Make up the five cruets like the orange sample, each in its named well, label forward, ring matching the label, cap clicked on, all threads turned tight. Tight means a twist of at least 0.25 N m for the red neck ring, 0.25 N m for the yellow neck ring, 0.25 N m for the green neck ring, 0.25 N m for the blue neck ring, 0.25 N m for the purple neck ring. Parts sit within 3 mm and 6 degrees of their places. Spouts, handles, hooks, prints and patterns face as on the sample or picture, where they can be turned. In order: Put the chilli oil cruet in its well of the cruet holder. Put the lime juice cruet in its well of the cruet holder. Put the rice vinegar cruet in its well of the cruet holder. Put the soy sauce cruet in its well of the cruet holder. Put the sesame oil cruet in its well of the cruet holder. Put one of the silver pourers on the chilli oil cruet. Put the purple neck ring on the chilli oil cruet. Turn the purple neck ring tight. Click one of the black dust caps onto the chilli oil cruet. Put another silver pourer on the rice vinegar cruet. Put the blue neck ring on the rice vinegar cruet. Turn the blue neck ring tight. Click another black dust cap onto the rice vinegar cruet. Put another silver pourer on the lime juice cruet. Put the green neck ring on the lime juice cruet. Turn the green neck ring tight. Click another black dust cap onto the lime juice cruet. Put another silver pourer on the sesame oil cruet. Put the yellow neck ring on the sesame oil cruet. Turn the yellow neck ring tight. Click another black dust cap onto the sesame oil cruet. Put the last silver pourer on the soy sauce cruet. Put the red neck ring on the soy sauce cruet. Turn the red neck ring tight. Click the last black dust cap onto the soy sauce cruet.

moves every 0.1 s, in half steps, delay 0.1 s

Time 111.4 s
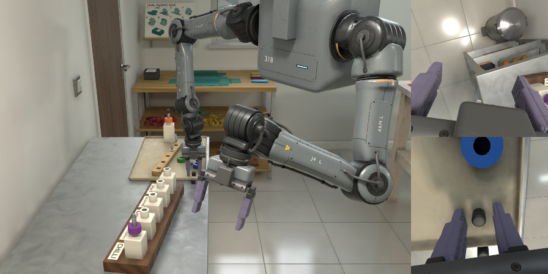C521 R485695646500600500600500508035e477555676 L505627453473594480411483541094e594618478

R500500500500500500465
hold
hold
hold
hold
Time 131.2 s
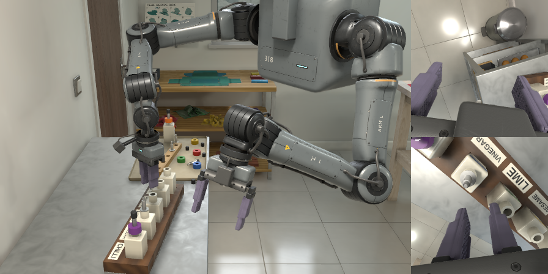C521 R458647537499600500430499571027e448552601 L505627452473594480411483541094e594618479

R546512594501482498500
R546522594500480500500
R545530591500480500500
R544532593501480498500
R542530595501480498500
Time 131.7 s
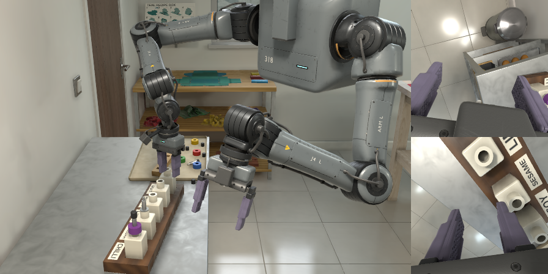C521 R470652563499600500418500557044e448553623 L505627453473594480411483541094e593618478

R538530593500480500500
R536532595500480500500e528504580
R532532598500480500500e534498586
R528532599500480500500
R526532600500480500500
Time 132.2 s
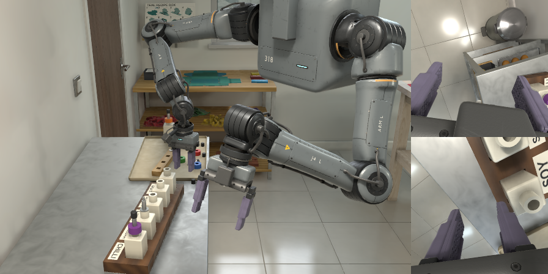C521 R480661590500600500408500540044e455555647 L505627452473594480411483541094e594618479

R522530599500480500500
R519530600500478500500
R517532601500478500500
R512532602500480500500
R508530603500480500500
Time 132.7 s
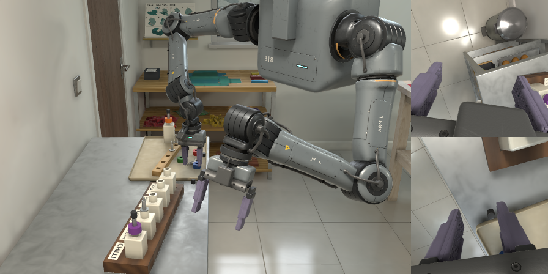C521 R486670618500600500402500521044e472551672 L505627453473594480411483541094e594618479

R506530602500480500500
R504530602500480500500
R504530602500482500500
R504530602500482500500e521478515
R505532598500484500500e508486507
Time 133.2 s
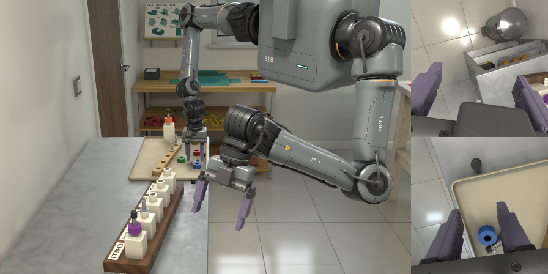C521 R487679647500600501400500503044e486543685 L505627453473594480411483541094e594618478

R504534589500486500500e498496499 Le500502500
R503532566500488500500e490506497
R502528540
R501518517499498502500
hold
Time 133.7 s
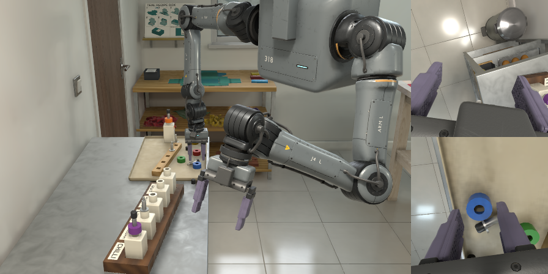C521 R488687665500600500400500493044e486543684 L505627452473594480411483541094e594618479

R500500500500500500500
hold
R500502500
R502512501
R502524501
R502526501
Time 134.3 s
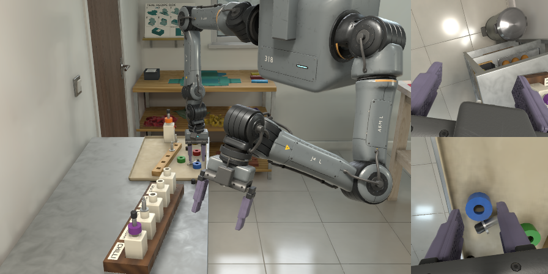C521 R488688666499600500400499493044e485545684 L505627453473594480411483541094e594618479

R500524500
R500522500
R498518499
R500510500
hold
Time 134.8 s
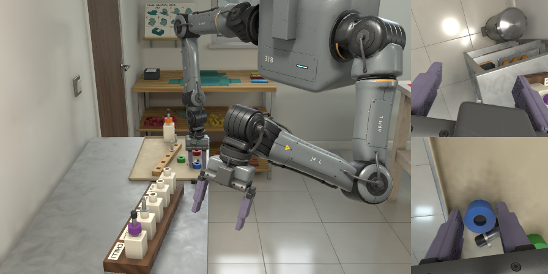C521 R488695665499600500400499493044e481551681 L505627453473594480411483541094e594618479

hold
R500500500500500500460
R500500500500500500460
R500500500500500500460
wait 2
R500500500500500500490
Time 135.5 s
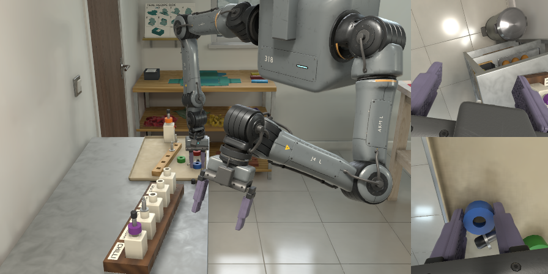C521 R488695666499600500400499493036e481551680 L505627453473594480411483541094e594618479

R500500500500500500490
R500500500500500500490
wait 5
R500482500
R501462498
R499446491500498500500
R497438476500494500500
R496442444500490500500
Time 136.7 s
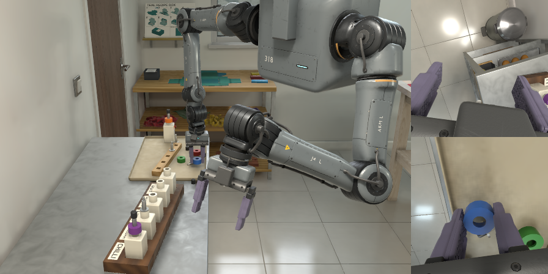C521 R488688665499600500400499492036e485544684 L505627453473594480411483541094e594618479

R496454417501486498500
R495466400501484498500
R495474396500484500500
R495476396500484500500
R495476396498482499500
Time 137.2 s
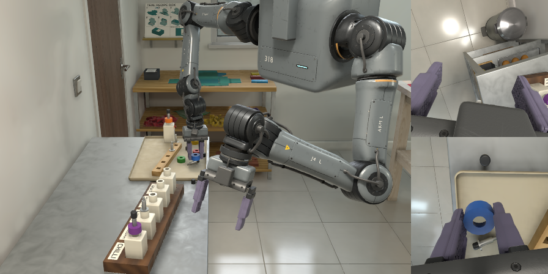C521 R487676642499600501402499479036e485542684 L505627453473594480411483541094e594618479

R493476395498482499500
R492476397500482500500
R488476396500480500500
R486476397500480500500
R482476396502480501500e434542417
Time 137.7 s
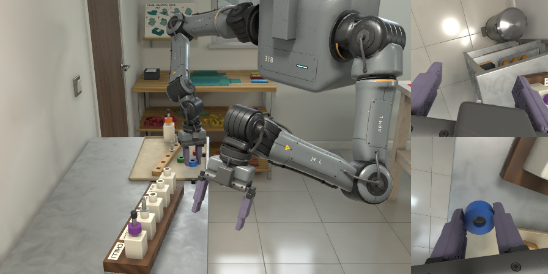C521 R485669613499600499408499462036e474553674 L505627453473594480411483541094e594618478

R479476397502480501500
R474476400500480500500
R472476401501482498500
R468476402501482498500
R466476401500480500500
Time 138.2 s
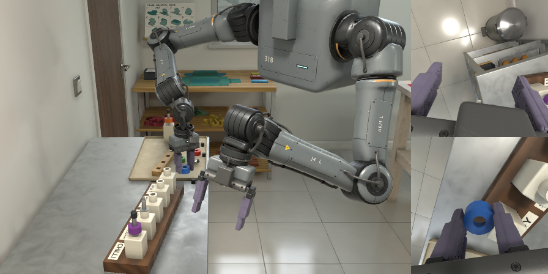C521 R479662585499600500416499445036e458563649 L505627453473594480411483541094e594618478

R463476403500480500500e469498411
R461476404500482500500e468476406
R456476405500482500500e471462403
R454474406499482502500e480462408
R453474408500482500500e489468415
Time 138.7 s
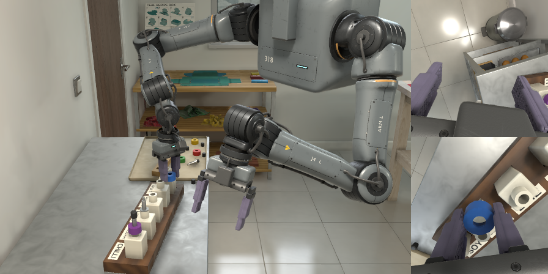C521 R468655557500600500428500431036e449559623 L505627453473594480411483541094e594618478

R455476409500484500500e494464412
R456480411500486500500e499466414
R457482416499486502500
R466494433497490501500
R480506456498494499500
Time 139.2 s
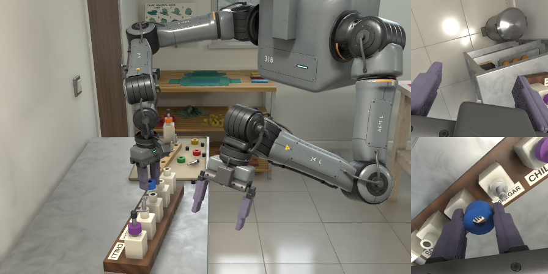C521 R455649532499600500439500420036e449551599 L505627452473594480411483541094e594618478

R489508480
hold
hold
hold
R502506501
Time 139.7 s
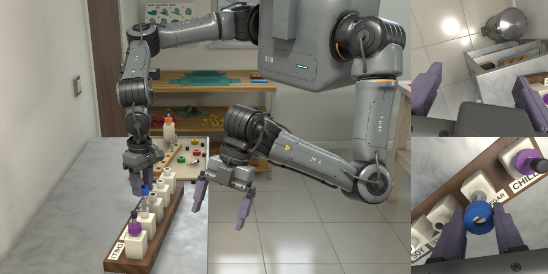C521 R452650526500600499442499419036e450551594 L505627453473594480411483541094e594618479

R502514501
R501524503
R499532502
R500534500
R501532498
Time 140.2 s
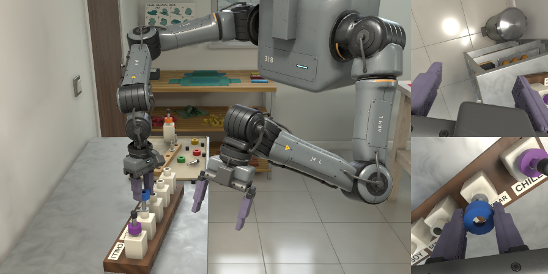C521 R453655527500600499441499419036e450554593 L505627453473594480411483541094e594618479

R500532500
R500532500
R500530500
R500524500
R501520503
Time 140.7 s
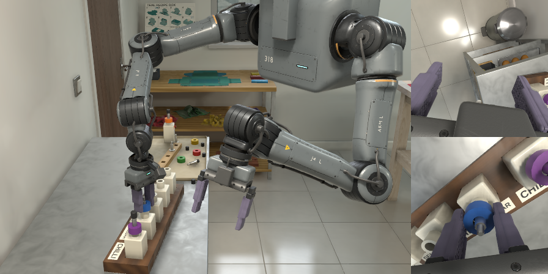C521 R452663526500600499441499419036e452559591 L505627453473594480411483541094e594618479

hold
hold
R498502499500516500500
R498504499500538500500
R500504500499566502500
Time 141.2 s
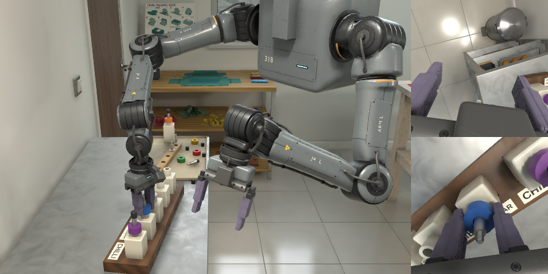C521 R453666526500600499438500422036e452560591 L505627453473594480411483541094e594618479

R500504500501592503500
R500504500500604500500
R500504500500604500500
R500504500500606500500
R500504500500606500500
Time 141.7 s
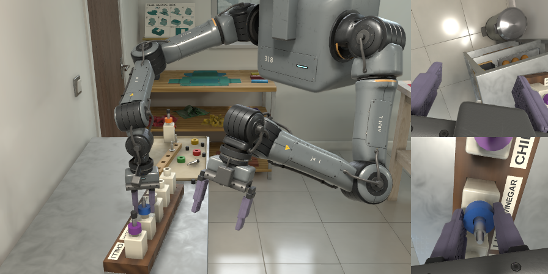C521 R453666526500600500400500493036e453566593 L505627453473594480411483541094e594618479

R500502500500606500500
R500502500500606500500e504510501
R500502500500604500500e501502498
R500502500500606500500e499496496
R500502500500606500500
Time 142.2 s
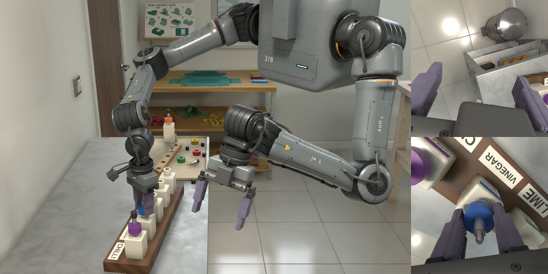C521 R453666526500600500441500581036e455570594 L505627452473594480411483541094e594618479

R500502500500604500500e501500498
R500502500500604500500
R500502500500604500500e499498497
R500502500500606500500
R500500500500604500500e500498500
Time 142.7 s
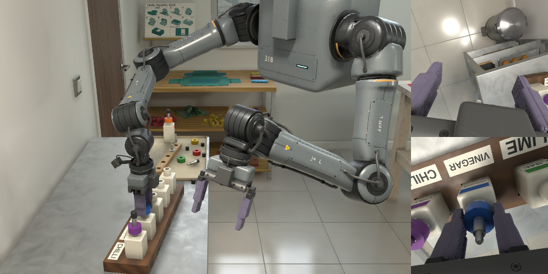C521 R453666526500600500537500593036e455570594 L505627453473594480411483541094e594618479

R500500500500604500500
R500500500500604500500e501504503
R500500500500604500500e499500502
R500500500498604499500e497496501
R500500500500604500500e499500502
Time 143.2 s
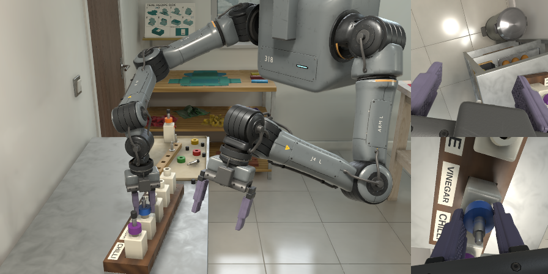C521 R453666526500600500598500519036e455571594 L505627453473594480411483541094e594618479

R500500500500604500500e499500502
R500500500500604500500e499500502
R500500500500602500500
R500500500500590500500
R500500500500572500512
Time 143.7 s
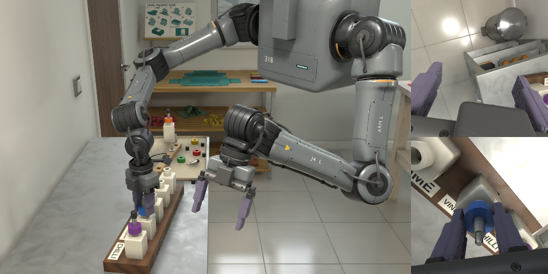C521 R453666526500600500569500428036e455572595 L505627453473594480411483541094e594618478

R500500500498542499500
hold
hold
R500500500500496500500
R500498500500484500500
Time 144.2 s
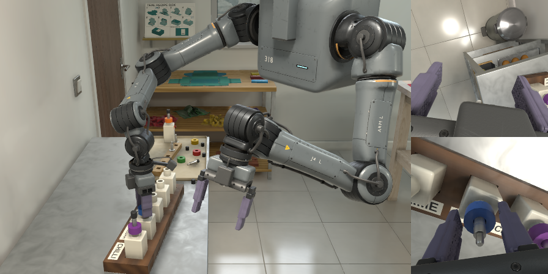C521 R453666526500600499541499409048e456575596 L505627453473594480411483541094e594618478

R500498500500464500500
R500500500500436500500e494482492
R500500500500412500500
R500500500500400500500
R500500500500398500500
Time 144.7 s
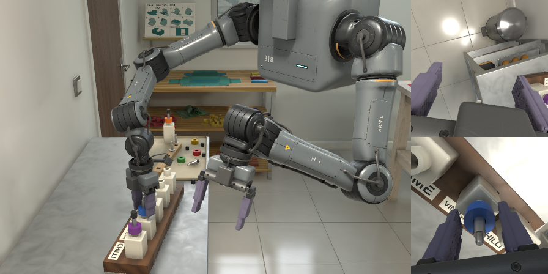C521 R453666526500600499578499438048e455571595 L505627452473594480411483541094e594618479

R500500500500398500500e493476489
R500500500500400500500
R500500500500400500500
R500500500500398500500e495474488
R500500500500398500500
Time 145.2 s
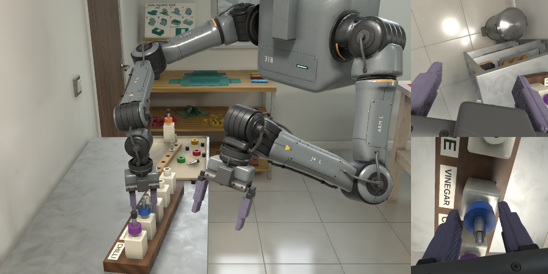C521 R453666526501600500596499529048e453565593 L505627453473594480411483541094e594618478

R500498500500400500500
R500500500500400500500
R500500500500400500500e497468482
R500500500500400500500
R500500500500400500500
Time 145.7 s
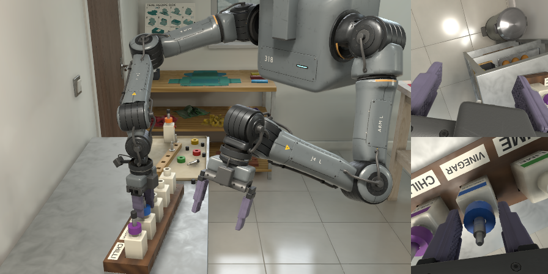C521 R453666526501600501529499596048e452558589 L505627453473594480411483541094e594618479

R500500500500400500500
R500500500500398500500
R500498500498398499500
R500500500498400499500e502468480
R500500500500400500500e502482486
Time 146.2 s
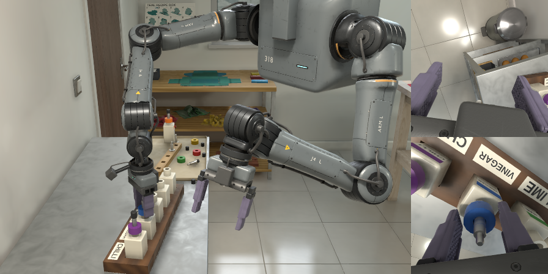C521 R453666526500600501437500578048e452551585 L505627452473594480411483541094e594618478

R500498500500400500500
R500500500500398500500e500498500
R498500499500402500500e499510504
R499502502500414500500
R500500500500432500500e501496498
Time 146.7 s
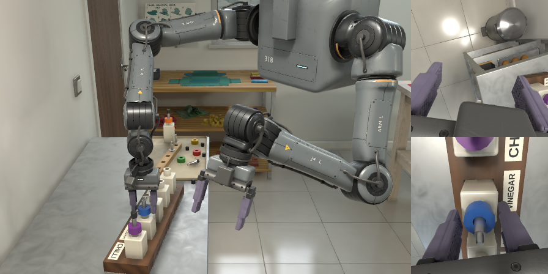C521 R452666527500600501400500492048e453548583 L505627452473594480411483541094e594618478

R501498498500462500500
R500500500500488500500
hold
R500500500500500500460
R500500500500500500460
R500500500500500500460
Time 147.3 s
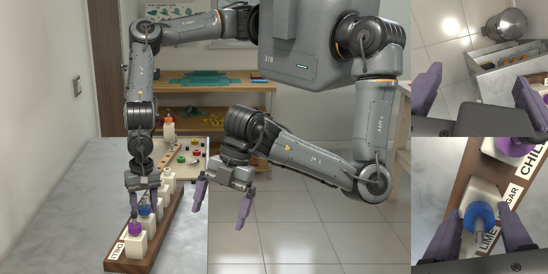C521 R452666526499600500408499460048e453548583 L505627453473594480411483541094e594618479

hold
R500500500500500500463
hold
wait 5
R500504500500516500500
R500506500500538500500
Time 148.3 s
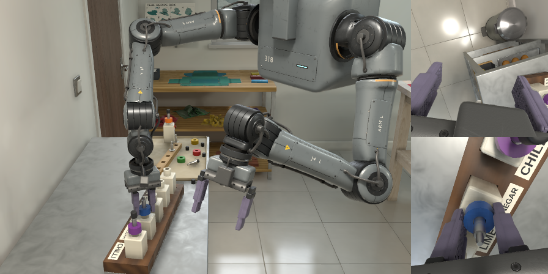C521 R452666526499600500408499462036e453548583 L505627453473594480411483541094e594618479

R500506500500564500500
R500506500500588500500
R500506500500598500500
R500506500500600500500
R500506500500600500500
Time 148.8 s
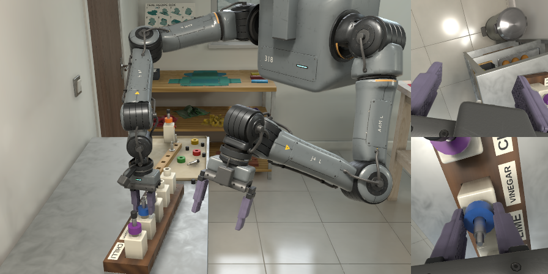C521 R452666526500600501406499533036e452553586 L505627453473594480411483541094e594618479

R500506500500602500500
R502506501500602500500
R502506501500600500500
R500504500500600500500e503522511
R500504500500602500500
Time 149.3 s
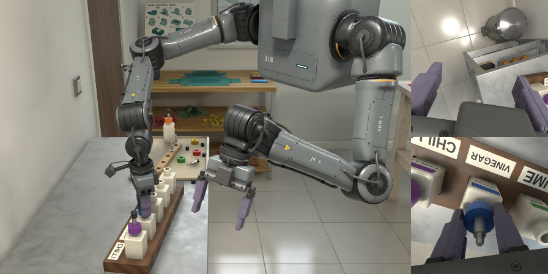C521 R452666526500600501473499596036e453561590 L505627453473594480411483541094e594618479

R500504500500600500500
R500504500500600500500
R500504500500602500500
R500504500500602500500
R500504500500600500500e506520508
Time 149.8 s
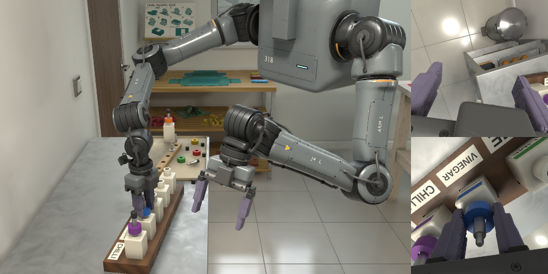C521 R453666526501600500563499577036e454568593 L505627453473594480411483541094e594618478

R500504500500600500500
R500504500500600500500e503510503
R500502500500600500500e501504503
R500502500500602500500e501504503
R500502500500602500500e501502498
